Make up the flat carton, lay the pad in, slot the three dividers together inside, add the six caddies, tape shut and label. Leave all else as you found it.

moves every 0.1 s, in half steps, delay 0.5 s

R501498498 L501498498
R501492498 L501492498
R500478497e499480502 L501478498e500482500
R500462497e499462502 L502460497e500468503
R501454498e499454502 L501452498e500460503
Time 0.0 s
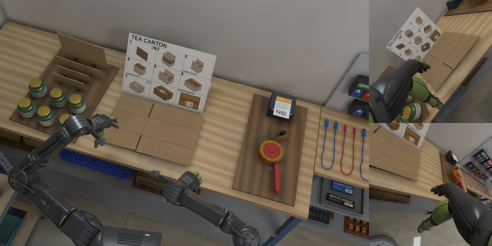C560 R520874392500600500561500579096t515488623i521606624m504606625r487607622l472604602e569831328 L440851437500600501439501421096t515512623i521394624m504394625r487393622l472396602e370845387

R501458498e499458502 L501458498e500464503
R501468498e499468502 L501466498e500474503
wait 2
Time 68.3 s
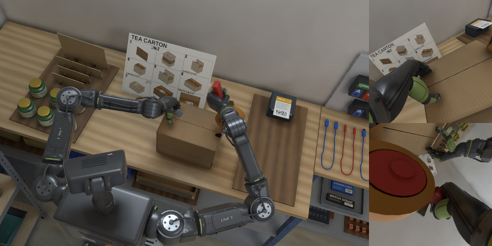C560 R553802465535504594414541530000t510555610i520535577m506537576r492526575l481527575e581826355 L508851462525597496468504405067t516492624i521410626m504409625r488411622l472407608e411803445

R485504506503500500500
hold
hold
hold
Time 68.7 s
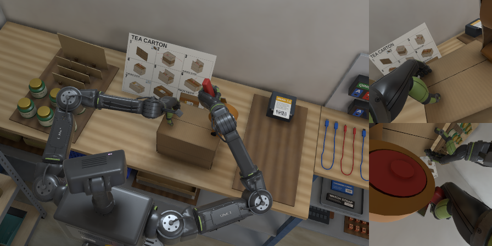C560 R545803468535505594416546529000t510555610i520535577m506537576r492526575l481527575e580825361 L508851462525597496468504405068t516492624i521410626m504409625r488411622l472407608e411803445

L500500497
L501484493504500501500t499504500
L507464475514502498500l500501500
L515452451525506497500m500501500
L525466426538512497500
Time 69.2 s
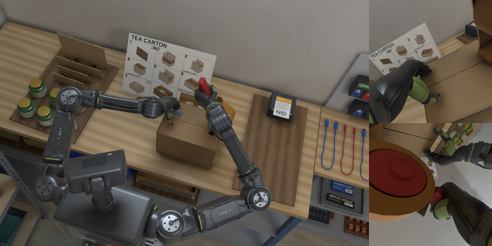C560 R543803468535504594417548529000t510555610i520535577m506537576r492526575l481527575e579825364 L508851462525597496468504405068t516492624i521410626m504409625r488411622l472407608e411803445

L534484408547516496500l500501500e553462471
L538492400549516495500l501502501e571464462
L535498403548514497500e580484463
L531514415544514496500e579522478
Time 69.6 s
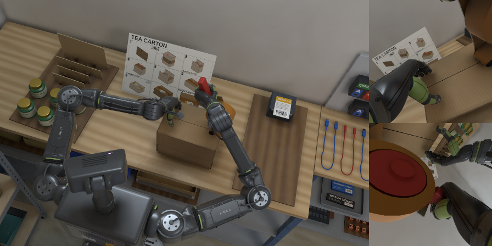C560 R543803469535505594417548529000t510555610i520535577m506537576r492526575l481527575e579824364 L510846459525597502467510406071t515496624i521410626m504409625r487409622l472408608e412801444

L524532430535512497500l500499500e573554491
L514552460520506498500l499498499e552576505
L503564487e528588517
L497560500e510580520
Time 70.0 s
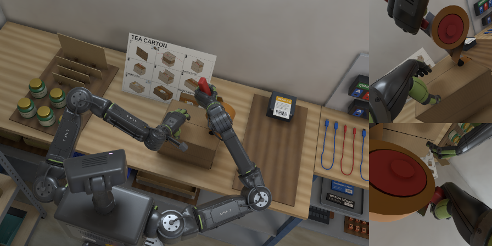C560 R543803469535504594417548529000t510555610i520535577m506537576r492526575l481527575e579824364 L518843441529591531458541419071t515496624i521410626m504410625r487409622l473409608e423792438

L497544500e507568513
L497532498e504550508
L497522498e501534506
L498518499m500502501e500520503
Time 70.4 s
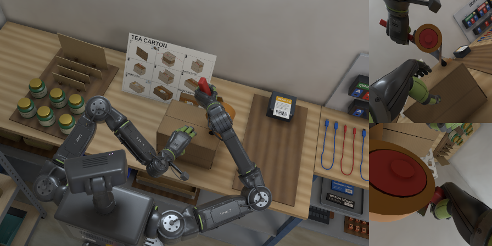C560 R543803469535504594417547529000t510555610i520535577m506537576r492526575l481527575e579824364 L523851429533582548454558432071t515496624i521410626m504410625r487409622l473410609e438801435

L499514502m500505501e503512500
Li501505500m501506501
L499512502496502505500i501507500m501508501r500501500
Li501507501
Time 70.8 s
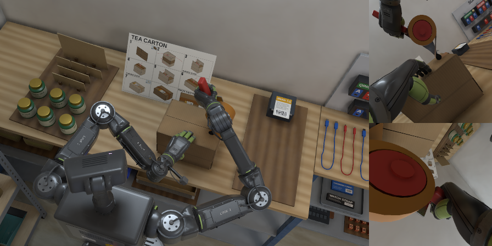C560 R543803469535504594417548529000t510555610i520535577m506537576r492526575l481527574e579824364 L523859430534581548455559433074t515496624i521407625m504407624r487409622l473411609e439816439

Li500508501m501509502
R499506502 Li500508501m501510502r500501500
R486508505500500497500 Li500509501m501511502
R471510511498500496500 Li500509501m501511501
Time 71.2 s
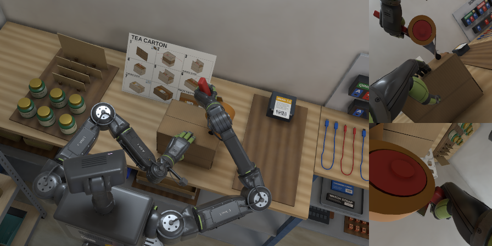C560 R543803469535504594417547529000t510555610i520535577m506537576r492526575l481527574e579824364 L522859430534580549455560433076t515496624i521406625m504405624r487408622l473411609e439818439

R456512517498498493500 Li500509501m501512501
R448514520498498493500 Lm501512500
R446514521497498490500 Lm501513500
R446516521497498490500 Li500509500
R443516521498498493500e480490535
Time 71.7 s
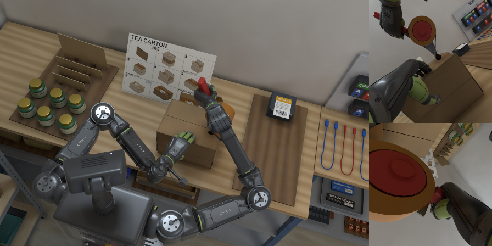C560 R542803469535504594417549529000t510555610i520535577m506537576r492526575l481527574e579824365 L522859430534580550455560434074t515496624i521408625m504406625r487409622l473411609e439818439

R443516521498498493500 Lm501513499
R440516522499500492500 Lm501513499
R439516523499500492500 Lm501514499
R437518525499500492500
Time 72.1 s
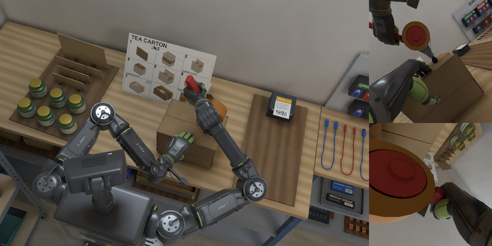C560 R533805472534505594420554526000t510555610i520535577m506537576r492526575l481527574e575822373 L523859430534580550455560434073t515496624i521409625m504407626r487409622l473411609e439818439

R436518523501500493500
R436518523501500493500 L498518499
R436518523499500492500
R436518523499500492500
